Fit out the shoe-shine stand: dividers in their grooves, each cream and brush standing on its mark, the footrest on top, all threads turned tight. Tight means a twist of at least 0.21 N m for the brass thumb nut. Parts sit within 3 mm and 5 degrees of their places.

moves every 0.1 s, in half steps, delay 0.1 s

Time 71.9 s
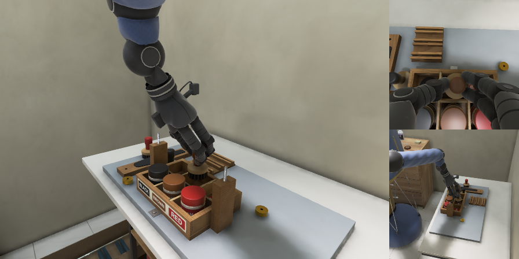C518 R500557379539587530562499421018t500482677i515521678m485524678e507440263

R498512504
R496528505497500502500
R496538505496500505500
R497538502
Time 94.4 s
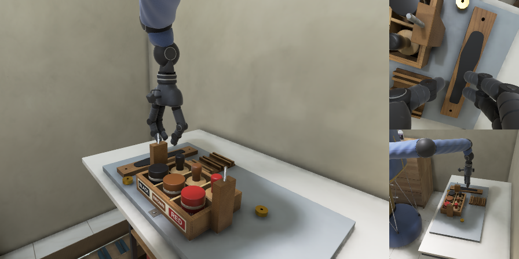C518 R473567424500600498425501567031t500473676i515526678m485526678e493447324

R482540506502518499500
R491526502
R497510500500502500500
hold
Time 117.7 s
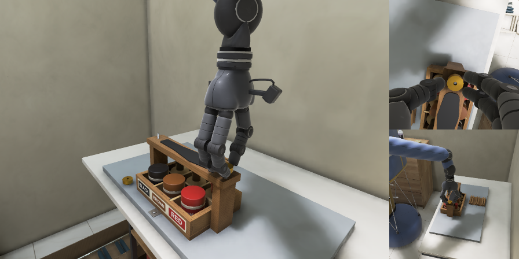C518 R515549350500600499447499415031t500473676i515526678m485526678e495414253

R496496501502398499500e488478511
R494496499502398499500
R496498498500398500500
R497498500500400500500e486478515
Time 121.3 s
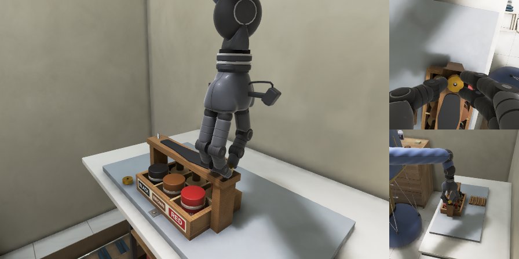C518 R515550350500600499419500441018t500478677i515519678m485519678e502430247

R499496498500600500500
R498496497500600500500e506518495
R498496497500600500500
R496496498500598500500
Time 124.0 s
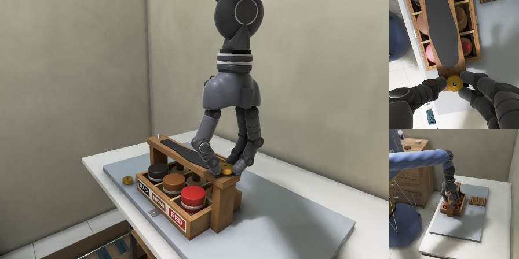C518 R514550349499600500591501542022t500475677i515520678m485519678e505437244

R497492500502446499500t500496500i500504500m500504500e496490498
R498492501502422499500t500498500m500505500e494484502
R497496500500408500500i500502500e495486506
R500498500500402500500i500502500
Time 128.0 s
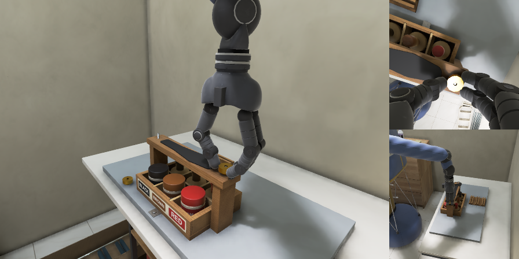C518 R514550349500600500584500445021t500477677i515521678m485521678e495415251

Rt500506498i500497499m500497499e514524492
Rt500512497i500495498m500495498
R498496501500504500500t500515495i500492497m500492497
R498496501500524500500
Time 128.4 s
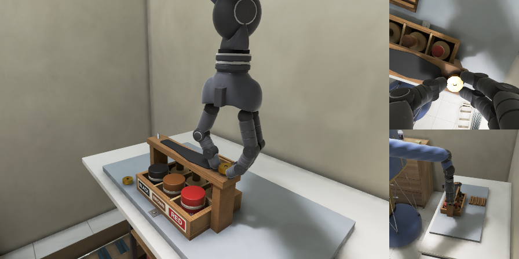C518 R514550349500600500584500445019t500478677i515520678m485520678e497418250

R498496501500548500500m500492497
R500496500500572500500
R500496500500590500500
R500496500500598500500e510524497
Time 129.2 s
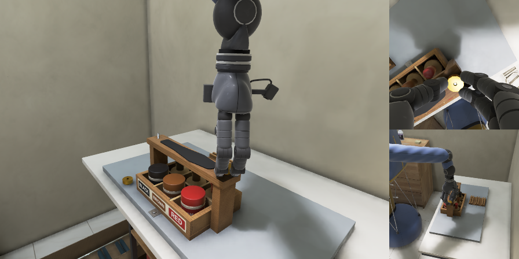C518 R515550350500600500487500401019t500478677i515520678m485519678e501426248

R500496500499600498500
R499496498500600500500e509524496
R499496498500600500500
R499496498500600500500e508520494
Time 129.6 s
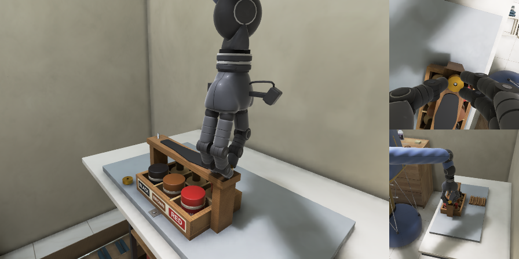C518 R515550350500600499424500435019t500478676i515520678m485519678e502430247

R498496497500600500500
R498496497500598500500
R498496497500598500500e506520495
R496496498500600500500
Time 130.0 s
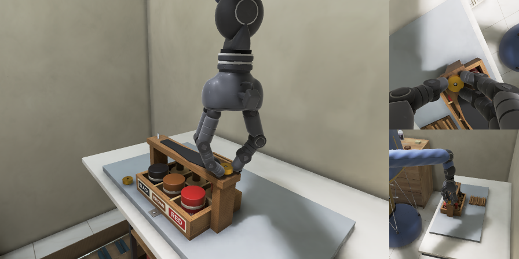C518 R515550349500600499400500503019t500479676i515520678m485520678e504434245

R496496498500598500500
R497496500500598500500e506518498
R496496501500598500500
R496496501500598500500
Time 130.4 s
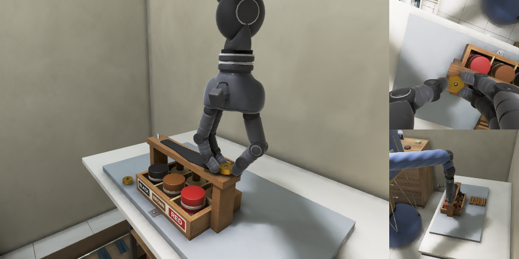C518 R515550349500600499427500569018t500479676i515520678m485520678e505437244

R496496501500598500500e506518498
R496496501500598500500t500511496i500491496
R496496501500600500500e505516496
R497496502500600500500
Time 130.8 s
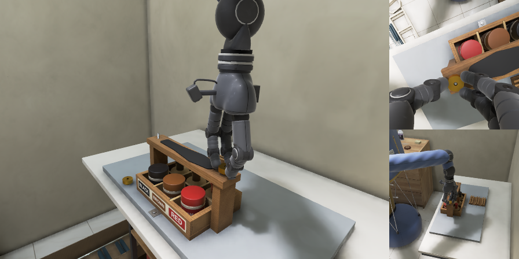C518 R515550349500600499491501600018t500479676i515520678m485520678e506441243

R497494502500600500500
R497496502500598500500e505516496
R497496502500600500500
R497494502500590500500e499496498
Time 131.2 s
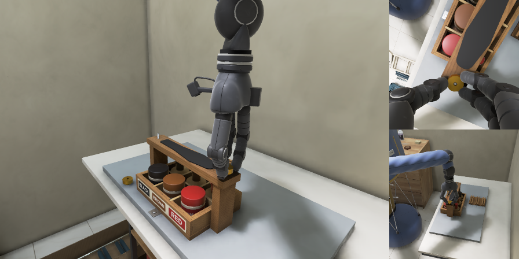C518 R514550349500600499560501580018t500478676i515520677m485519678e507444243

R498496501500576500500e488462501
R498494501502554499500e485454503
R498494501502524499500
hold
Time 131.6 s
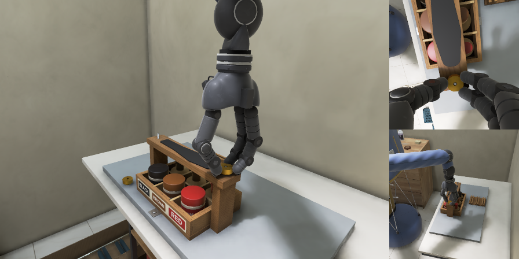C518 R514550349500600500590500543018t500478677i515520677m485519678e505437244

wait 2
Rt500506498i500496499m500496499
R498496501t500499500i500499500m500499500
Rt500499500i500502500m500502500
R498496501500496500500t500498500i500503500m500503500
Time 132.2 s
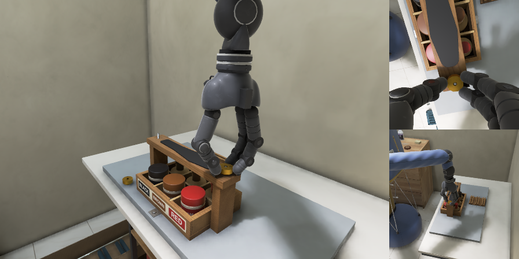C518 R514550349500600500591500542021t500476677i515520678m485520678e505437244

R498494501500472500500t500497500i500504500m500504500
R498492501500446500500m500504500e496488505
R499494498500422500500e495484506
R499494498500410500500i500501500m500502500
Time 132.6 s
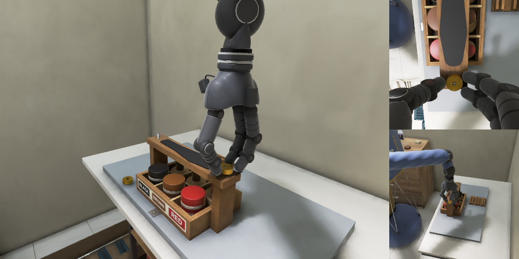C518 R515549349499600500571501571028t500473677i515524678m485524678e504434244

R497496500500404500500t500499500i500501500m500502500e496488505
R498498501500404500500i500502500
R498498501499402498500e495484506
R498498501500402497500
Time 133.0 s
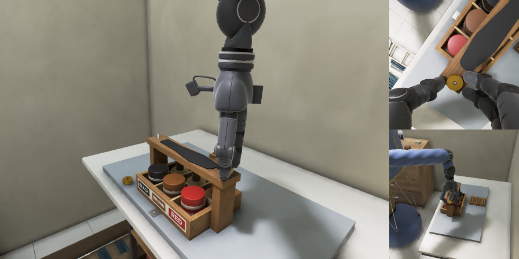C518 R515549349499600499507501600031t500472677i515526678m485526678e503431246

R498496501502400499500e492482506
R497496500500400500500
R498496501499400498500
R498496501499400498500e494482512
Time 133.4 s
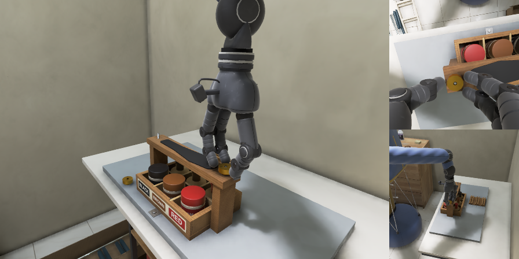C518 R515549349500600499439501579031t500472677i515526678m485526678e501427247

R498498501500398500500
R497496502500400500500e492480509
R497496500500400500500
R497496502500400500500e492480509
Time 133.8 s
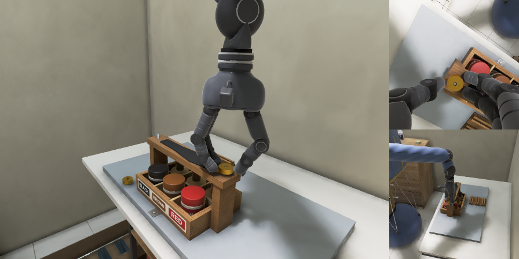C518 R515549349500600499401500517031t500472677i515526678m485526678e499422249

R497498502500398500500
R497496502500398497500e489478513
R496496501502398499500
R496494501500400500500
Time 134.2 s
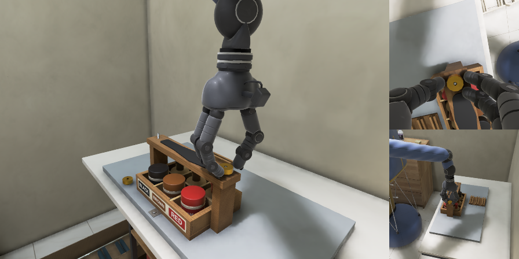C518 R515549349500600499416500445031t500472677i515526678m485526678e497417251

R497496500500400500500e489480513
R497498502500400500500
R496496501500398500500
R496496501500398500500e488478511
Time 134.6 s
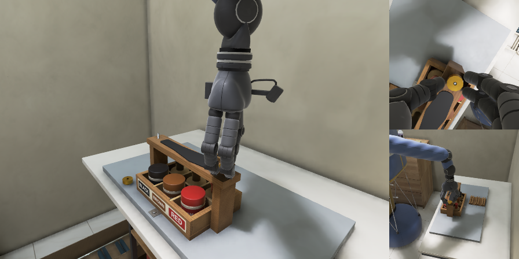C518 R515549350500600499475499403031t500472677i515526678m485526678e494412254

R496496501502398499500
R496498501500400500500e486478515
R496498498500400500500
R496498498500408500500e498498504
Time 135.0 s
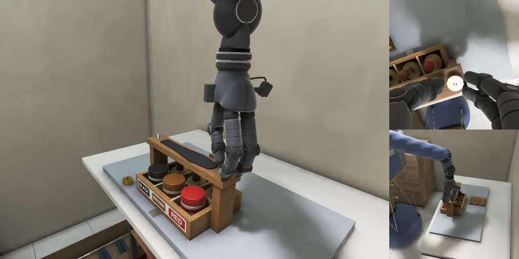C518 R514549349500600499548499412031t500472677i515526678m485526678e490407257

R497500500502420499500e519530486
R497500500502444499500e528544477
R499500498500476500500
hold
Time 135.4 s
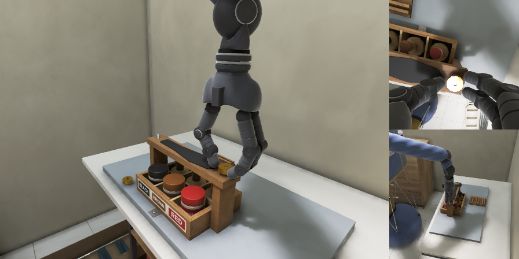C518 R514550349500600500579500439031t500472677i515526678m485526678e494411253

R496496501499500498500
hold
hold
R498498501
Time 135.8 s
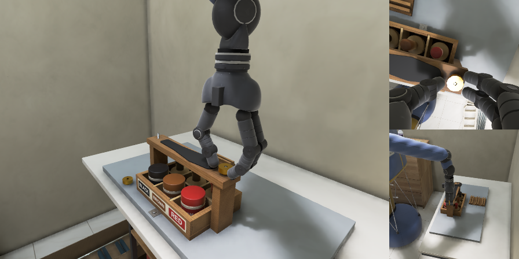C518 R514550349501600500579499439031t500472677i515526678m485526678e493411254

Rt500505499i500497500m500496500
Rt500506499i500496500e511518495
R498498501t500505500i500496500m500495500e515528489
Rt500504500i500496500m500495500e516530491
Rt500499500i500496500m500499500
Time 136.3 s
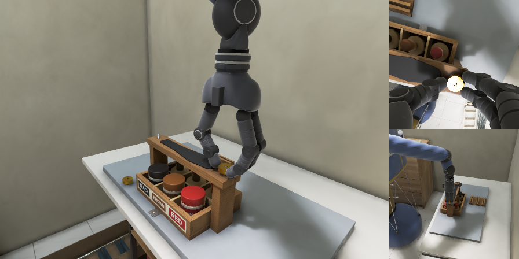C518 R514550349500600500579499439023t500477677i515522678m485522678e495415252

Ri500496500m500501500e513524491
R497498500500500500500i500496501
Rt500502500i500501500m500499500e511520495
R497498500500504500500t500506499i500498499m500495499
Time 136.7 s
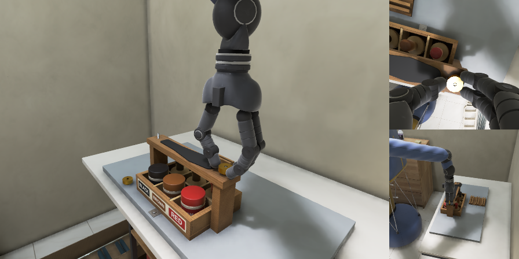C518 R515550349500600500579500439023t500475677i515519679m485522678e497418250

R497498500500528500500t500510497i500495498m500492498
R498498501500554500500t500505498i500496499m500496499
R498498501500578500500t500506498m500496499
R498496501500594500500t500507497i500495498m500496498e510522497
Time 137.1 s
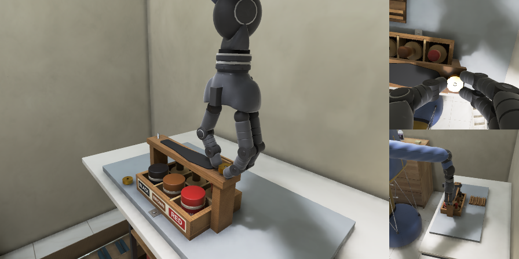C518 R514550350500600500560500420020t500477676i515519678m485520678e499421249

R498496501500598500500t500509497i500494498m500494498
R498496501500600500500t500510497i500493498
R500496500500600500500t500511496i500492497m500492497e510524497
R500496500500600500500
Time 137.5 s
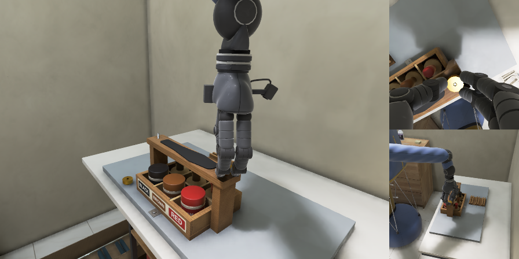C518 R515550350500600500491500400019t500478676i515519678m485520678e501426248

R497496500500600500500
R497496500500600500500e509522498
R497496500500602500500
R497496500500600500500e507520500
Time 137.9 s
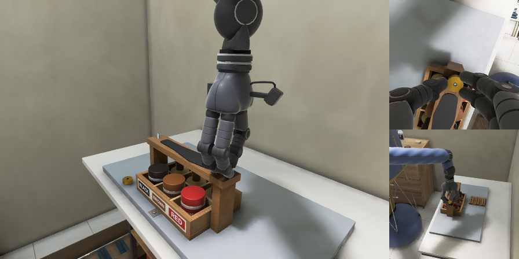C518 R515550349500600499427500432019t500478676i515519678m485519678e502430247

R499496498500602500500
R497496500498602501500
R497496500500600500500e508520497
R497496500500600500500
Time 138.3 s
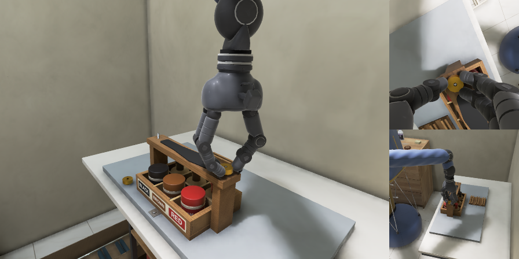C518 R515550349500600499400500500019t500478676i515519678m485520678e504434246

R497496500500600500500e506518495
R497496500500602500500
R497496500500600500500
R497496500500598500500e506520495
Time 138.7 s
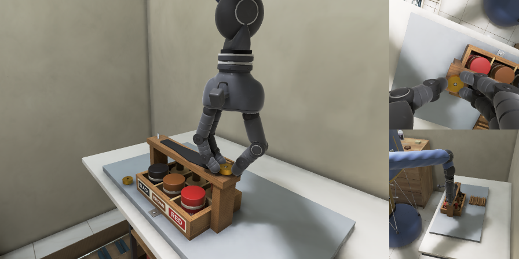C518 R515550349500600499426501567019t500478676i515519678m485520678e505438244

R497496500500598500500
R498496501500596500500e505516496
R498496501500596500500
R498494501500596500500e505516496
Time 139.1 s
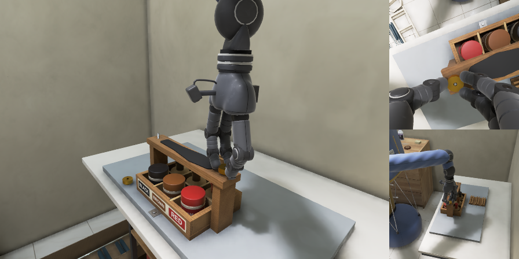C518 R515550349500600499488501599019t500478676i515519678m485519677e506441244

R498496501500596500500
R498496501500596500500e505516496
R498494501500596500500
R498494501500592500500e500502497
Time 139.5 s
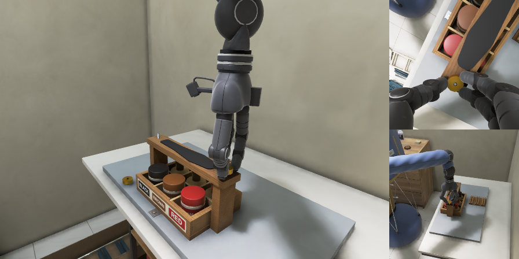C518 R514550349499600499555501583019t500478676i515519678m485519677e507444243

R498496501500582500500e491470502
R498494501500560500500e485452506
R498494501500532500500
hold
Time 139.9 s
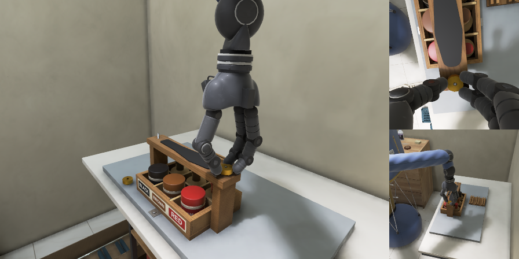C518 R514550349499600499590501544019t500478676i515519678m485519677e505437244

Rt500509497m500495498
Rt500510497m500494499
Rt500506498i500495498m500497499
R500496500t500501500i500499500m500499500
R498498501t500499500i500501500m500501500
R498498501t500498500i500503500m500503500
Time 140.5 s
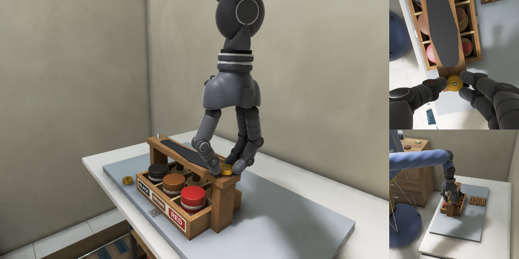C518 R514550349499600500590501543021t500476677i515519678m485519678e505437244

R498496501500490497500t500497500i500504500m500504500
R499494498500466497500e497492500
R499492498500440497500t500499499
R497494500500418500500i500503500m500502500e496486501
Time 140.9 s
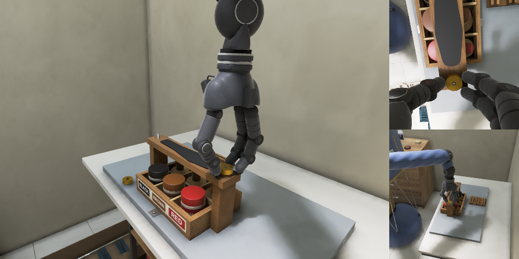C518 R515549349500600500578500562027t500473677i515523678m485523678e504435244

R497496500500406500500m500502500
R498496501500402500500m500502500e496488505
R497496500499402498500t500500501i500502500
R497496500499402498500i500501500m500501500e493482508
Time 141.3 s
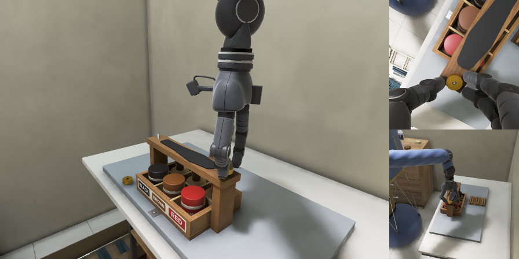C518 R515549349500600499519501598030t500473676i515525678m485525678e503432245

R498496501500400500500
R498496501500400500500e494484509
R500498500500402500500
R498498501499402498500e494482509
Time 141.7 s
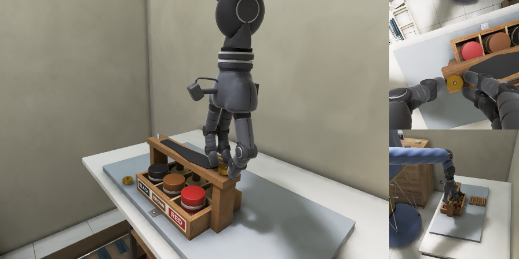C518 R515549349500600499449500586030t500473677i515526678m485526678e501428247

R498496501499402498500
R497496502500400500500e492480509
R497496502500400500500
R497496500500402500500e492482509
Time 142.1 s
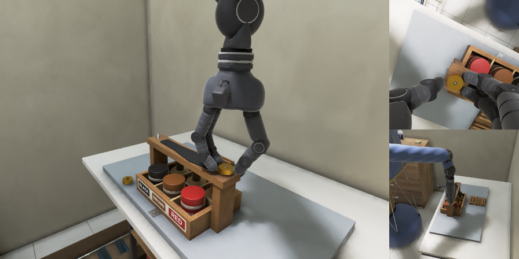C518 R515549349500600499405500530030t500473677i515526678m485526678e499423249

R497496502500404500500
R497496502500402500500e491482512
R497496502502400499500
R496496501500402497500e490480510
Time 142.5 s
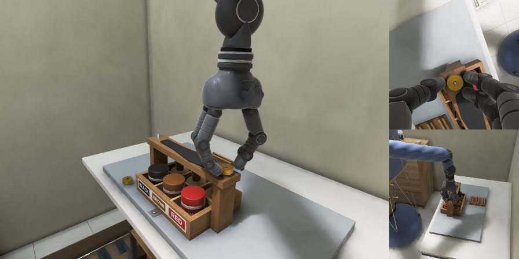C518 R515549349500600499409500459030t500473677i515526678m485526678e497418251

R497496500499402498500
R496496501500402500500e489480513
R496498501500402500500
R496496501500400500500
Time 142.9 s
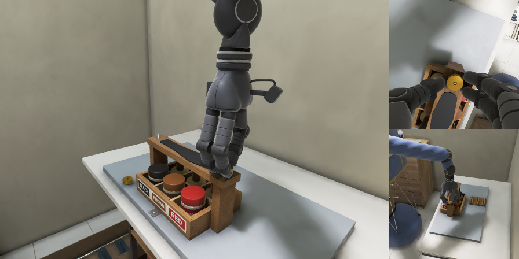C518 R515549349501600499458499409030t500473677i515526678m485526678e494413253

R496496501500402500500e489480513
R497498500500402500500
R497498500500398500500e486478515
R497498500500400500500
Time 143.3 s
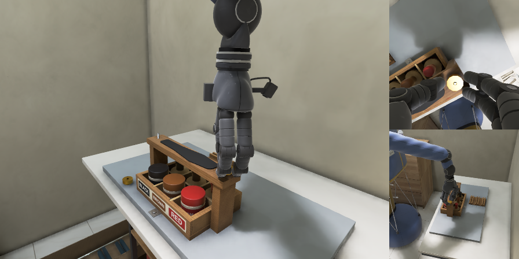C518 R515549349500600499530499405030t500473677i515526678m485526678e491408256

R496498501500414500500e511518492
R496500501500436500500e531548475
R498502497500466500500
R499500498500488500500
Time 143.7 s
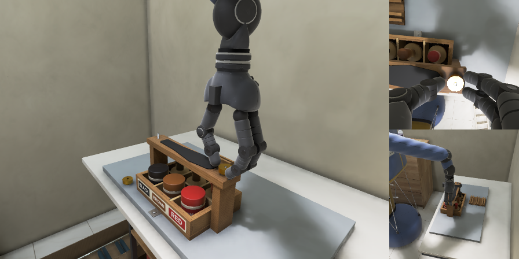C518 R515550349500600500571500429030t500473677i515526678m485526678e494412253

hold
Rt500499500
Rt500505500i500496500m500496500e506512495
R496496501e510518493
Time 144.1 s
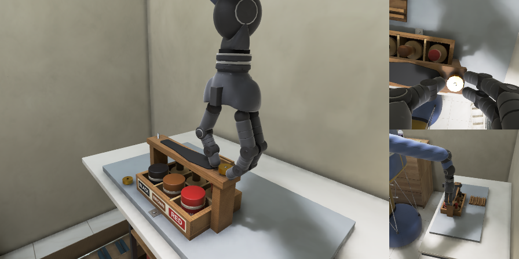C518 R514550349500600500571500430029t500474677i515525678m485525678e494413253

Rt500506500i500496500m500496500e512522489
Rt500506500i500496500m500496500e513524491
Rt500500499i500495500m500496500e515528489
Rt500500499i500501500m500499500e515526489
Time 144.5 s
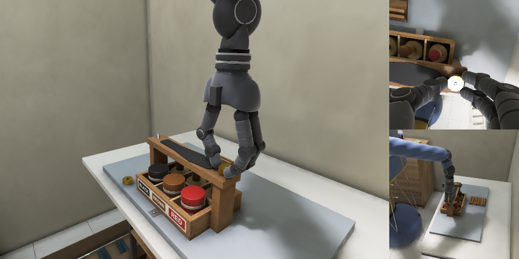C518 R514550349500600500571500430021t500478677i515522678m485521678e496417251

Rt500507498i500497499m500497499
Rt500512497i500494498m500495498e508516494
R496498501499506498500t500515495i500491497m500492497
R497498500502528499500t500513495i500491497
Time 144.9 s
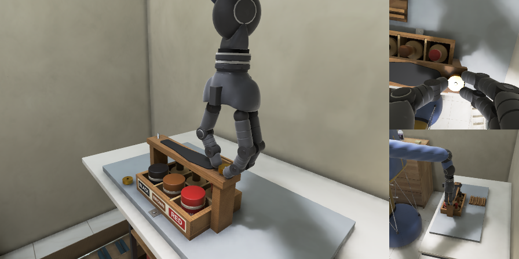C518 R514550350500600499570499429019t500479677i515521678m485520678e498419250

R497496500500554500500i500491497m500491497
R499496498500580500500i500490497e510520497
R500498500500594500500
R500496500500600500500i500491497m500492497e511524495
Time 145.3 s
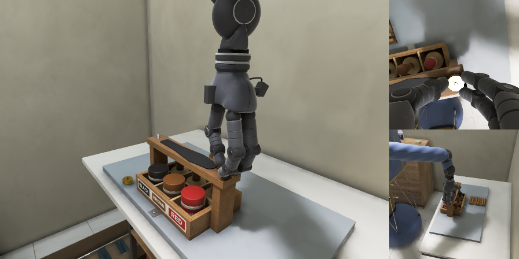C518 R514550350501600500524500403018t500480677i515521678m485520678e499423248

R499496498500600500500
R499496498500600500500e509522496
R499496498500598500500
R499496498498598501500
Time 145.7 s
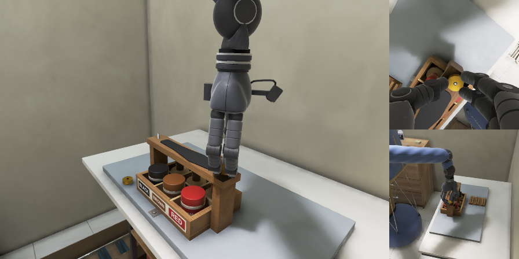C518 R515550350501600500454500411018t500479677i515520678m485520677e501427247

R499498498498598501500e510522500
R497498500500598500500
R496496498499598498500e508520497
R498498497500598500500
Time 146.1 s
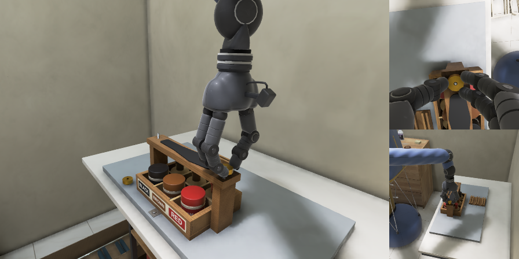C518 R515550349501600499407500463018t500479677i515520678m485520677e503431246

R496498498500600500500e508520497
R496496498500598500500
R497498500498598501500e507518500
R496498501500596500500
